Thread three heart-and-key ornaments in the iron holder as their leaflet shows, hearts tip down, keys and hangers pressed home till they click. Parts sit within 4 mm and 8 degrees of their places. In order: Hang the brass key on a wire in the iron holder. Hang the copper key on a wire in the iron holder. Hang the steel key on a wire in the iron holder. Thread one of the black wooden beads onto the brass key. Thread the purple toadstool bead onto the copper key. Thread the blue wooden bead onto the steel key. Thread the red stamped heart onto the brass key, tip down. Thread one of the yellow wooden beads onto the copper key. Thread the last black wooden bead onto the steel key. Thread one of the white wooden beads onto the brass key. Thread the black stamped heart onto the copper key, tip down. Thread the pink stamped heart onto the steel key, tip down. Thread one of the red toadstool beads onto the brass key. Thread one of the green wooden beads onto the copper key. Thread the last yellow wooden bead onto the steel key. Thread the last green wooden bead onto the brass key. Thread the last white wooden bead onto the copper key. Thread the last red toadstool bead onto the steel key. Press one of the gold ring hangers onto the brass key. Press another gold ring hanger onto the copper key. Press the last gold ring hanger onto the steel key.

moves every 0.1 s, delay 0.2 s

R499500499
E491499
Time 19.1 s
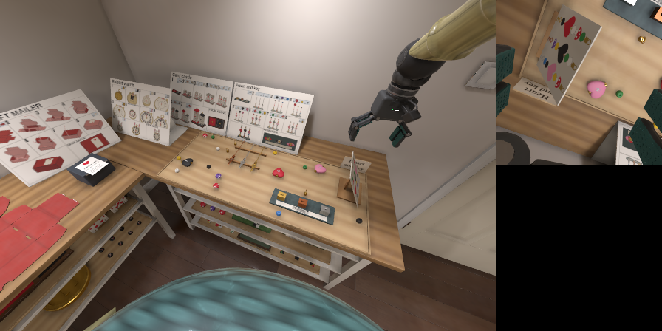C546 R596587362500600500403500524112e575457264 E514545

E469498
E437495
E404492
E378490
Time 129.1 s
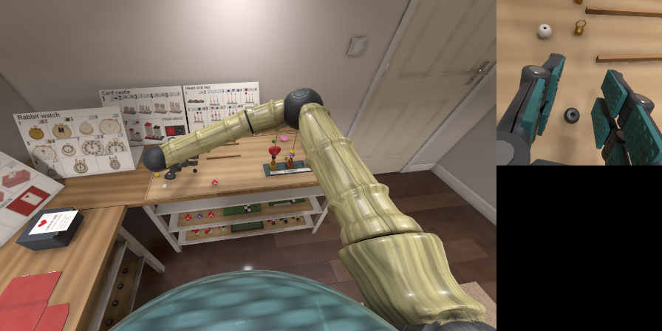C545 R432638397516567573598500479038e537563368 E493545

R505515501
R505524501
R503528500
R501524500
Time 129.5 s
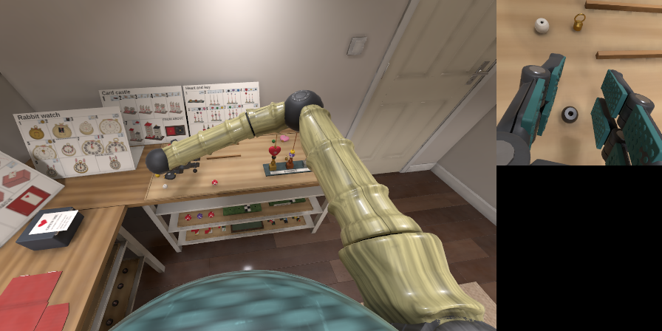C545 R433642398516567573598500479038e537565368 E493545

R500515500
hold
R500502499
hold
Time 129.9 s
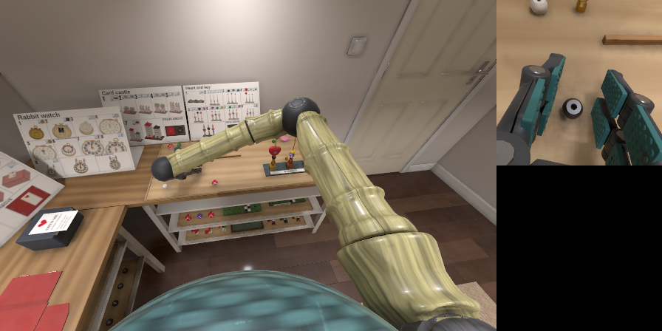C545 R434650398516567573598500479038e537570368 E493545

hold
R500501500500500500477
hold
hold
hold
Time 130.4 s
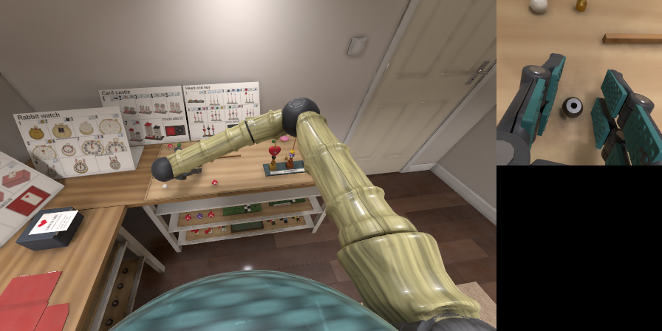C545 R434651398516567573598500479034e537570368 E493545

R500500500
R500494500500500500493
R501486500500500500504
R506472500
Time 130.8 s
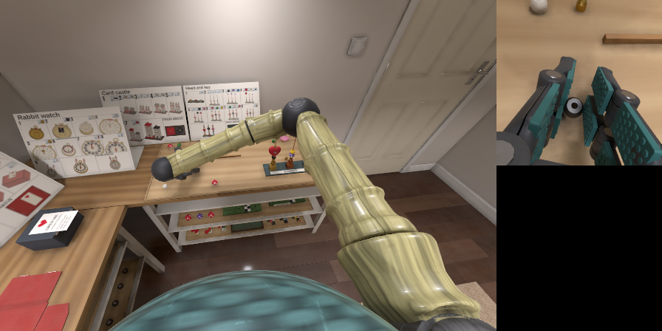C545 R434650398516567573598500479019e537570368 E493545

R514461500500501500500
R529458498
R541460497500501500500
R549464496500502500500
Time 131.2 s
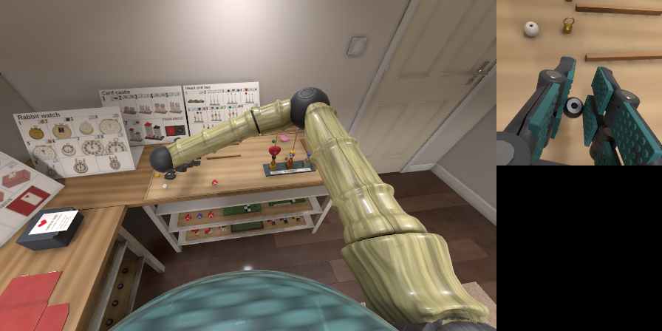C545 R438636398516567573598500479019e542563368 E493545

R553469495
R555473495500502499500
R556474495500503499500
R557477495499504499500e556484486
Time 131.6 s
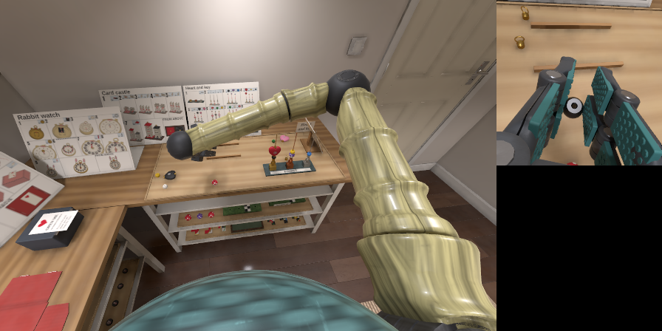C545 R460621395516567573597501478019e563552366 E493545

R558478495499504499500e557487483
R559480496500504500500
R560481496500504500500
R560483497500503499500
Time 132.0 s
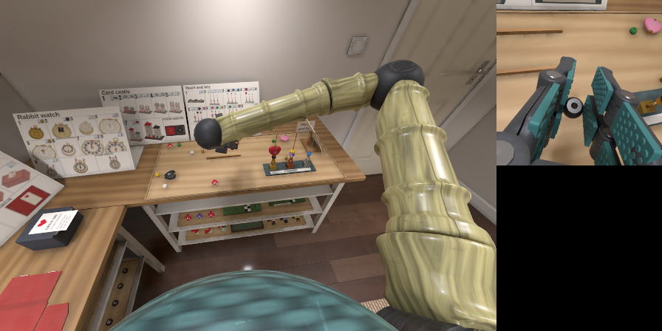C545 R485610393520567572596500473019e587545360 E493545

R560484499500503499500
R561485500500504499500e556498468
R562486501500504500500
R561487503500504500500
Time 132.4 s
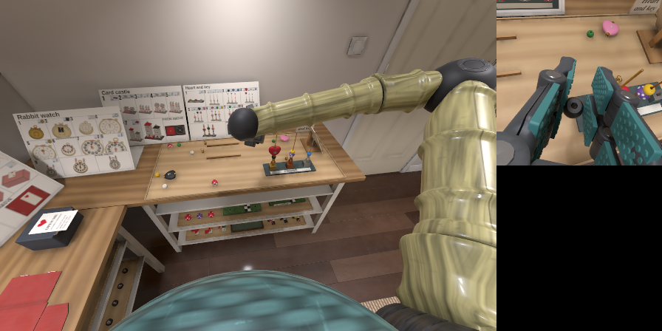C545 R511602392523567571595500469019e613541349 E493545

R561489504
R561490506500503499500
R561492508e545514457
R555495510500502500500
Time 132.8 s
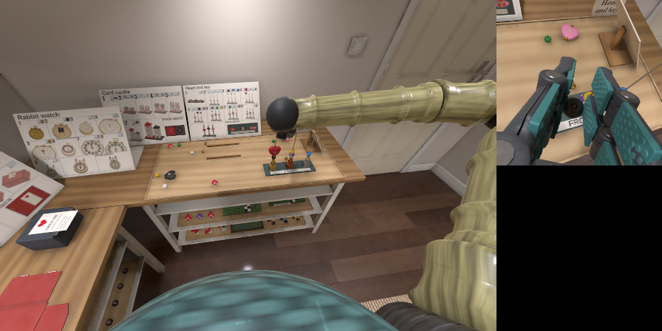C545 R538596393526567570594500465019e637543331 E493545

R547498511500502500500
R532501511
R517503509
R507503505
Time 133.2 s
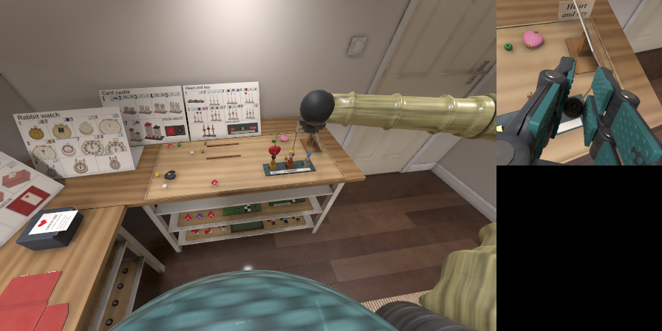C545 R560594398528567569593500462019e655549314 E493545

hold
hold
hold
hold
